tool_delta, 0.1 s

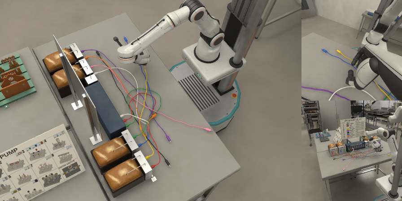R -46 1525 1179, -27 93 26, 82 8 57, 10, tips 24 44 155, 25 89 157, 9 61 105, -14 57 94, -31 55 85. Base. Camera 1583, 3 86 51, 100 -4 0

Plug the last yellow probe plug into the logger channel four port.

R532528513489504515501t500500500i500499500m500500500r500500500l500500500 B500500500
